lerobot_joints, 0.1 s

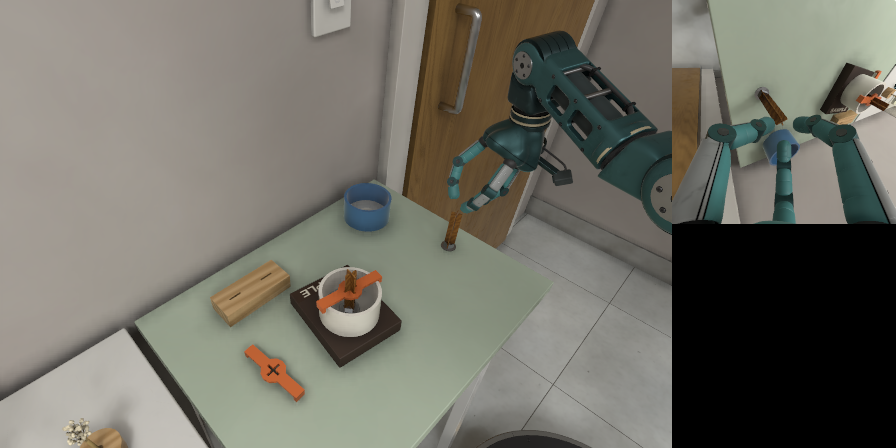R joints 41 15 92 -7 -107 -89, 416 -201 108, 38 39 -84, 58 61 55, 26, tips 0 -22 153, 19 11 153, -19 11 153. Torso joints 782. Camera 350 416 558, 34 -67 -66, -89 -46 1
{"j1.pos": 40.7, "j2.pos": 14.9, "j3.pos": 92.3, "j4.pos": -7.3, "j5.pos": -107.3, "j6.pos": -89.3, "grip.pos": 18, "thumb_x.pos": 0.0, "thumb_y.pos": -21.6, "thumb_z.pos": 152.5, "index_x.pos": 18.5, "index_y.pos": 10.7, "index_z.pos": 152.8, "middle_x.pos": -18.6, "middle_y.pos": 10.7, "middle_z.pos": 152.8, "t1.pos": 782.1}

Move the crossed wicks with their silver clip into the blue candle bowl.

{"j1.pos": 40.4, "j2.pos": 14.5, "j3.pos": 90.7, "j4.pos": -7.2, "j5.pos": -105.4, "j6.pos": -88.3, "grip.pos": 18, "thumb_x.pos": 0.0, "thumb_y.pos": -21.6, "thumb_z.pos": 152.5, "index_x.pos": 18.5, "index_y.pos": 10.5, "index_z.pos": 152.6, "middle_x.pos": -18.4, "middle_y.pos": 10.7, "middle_z.pos": 152.6, "t1.pos": 782.1}
